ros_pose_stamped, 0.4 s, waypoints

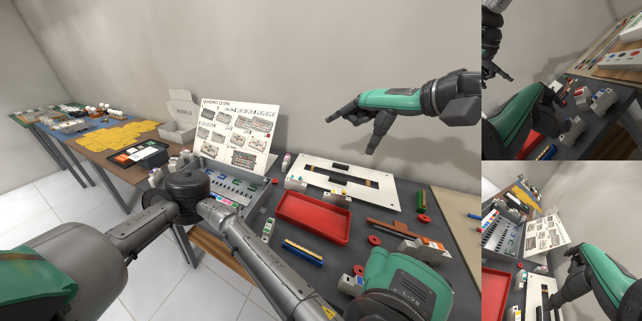R 578 -59 271, 34 27 -90, 46 79 41, 72, tips 15 -12 123, 16 106 124, 6 44 74, -10 40 66, -22 39 60. L 324 -145 111, 34 -20 -92, -79 47 -39, 17, tips 15 -24 124, 15 -69 125, 6 -44 74, -10 -40 66, -21 -39 60. Base. Head 23 26. Camera 147 35 444, 76 35 -55, 39 -92 -5
right_pose: {position: {x: 0.5782, y: -0.0591, z: 0.2708}, orientation: {x: 0.271, y: 0.937, z: 0.181, w: 0.129}}
right_gripper: {position: 0.0720}
right_thumb: {thumb_x: 0.0152, thumb_y: -0.0123, thumb_z: 0.1230}
right_index: {index_x: 0.0156, index_y: 0.1055, index_z: 0.1238}
right_middle: {middle_x: 0.0061, middle_y: 0.0438, middle_z: 0.0744}
right_ring: {ring_x: -0.0099, ring_y: 0.0401, ring_z: 0.0662}
right_little: {little_x: -0.0217, little_y: 0.0386, little_z: 0.0599}
left_pose: {position: {x: 0.3240, y: -0.1447, z: 0.1107}, orientation: {x: -0.485, y: 0.851, z: -0.176, w: 0.099}}
left_gripper: {position: 0.0168}
left_thumb: {thumb_x: 0.0154, thumb_y: -0.0243, thumb_z: 0.1242}
left_index: {index_x: 0.0155, index_y: -0.0687, index_z: 0.1250}
left_middle: {middle_x: 0.0062, middle_y: -0.0435, middle_z: 0.0743}
left_ring: {ring_x: -0.0096, ring_y: -0.0401, ring_z: 0.0657}
left_little: {little_x: -0.0213, little_y: -0.0394, little_z: 0.0597}
base: {forward: 0.0000, left: 0.0000, turn_left: 0.000}
head: {pan: 0.399, tilt: 0.454}

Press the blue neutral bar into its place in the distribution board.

right_pose: {position: {x: 0.5776, y: -0.0584, z: 0.2713}, orientation: {x: 0.271, y: 0.937, z: 0.180, w: 0.129}}
right_gripper: {position: 0.0715}
right_thumb: {thumb_x: 0.0149, thumb_y: -0.0120, thumb_z: 0.1231}
right_index: {index_x: 0.0155, index_y: 0.1056, index_z: 0.1240}
right_middle: {middle_x: 0.0063, middle_y: 0.0435, middle_z: 0.0747}
right_ring: {ring_x: -0.0099, ring_y: 0.0403, ring_z: 0.0660}
right_little: {little_x: -0.0215, little_y: 0.0386, little_z: 0.0599}
left_pose: {position: {x: 0.3234, y: -0.1443, z: 0.1110}, orientation: {x: -0.485, y: 0.851, z: -0.175, w: 0.099}}
left_gripper: {position: 0.0164}
left_thumb: {thumb_x: 0.0153, thumb_y: -0.0252, thumb_z: 0.1242}
left_index: {index_x: 0.0153, index_y: -0.0689, index_z: 0.1250}
left_middle: {middle_x: 0.0061, middle_y: -0.0431, middle_z: 0.0746}
left_ring: {ring_x: -0.0097, ring_y: -0.0402, ring_z: 0.0656}
left_little: {little_x: -0.0209, little_y: -0.0396, little_z: 0.0599}
base: {forward: 0.0218, left: 0.0069, turn_left: 0.215}
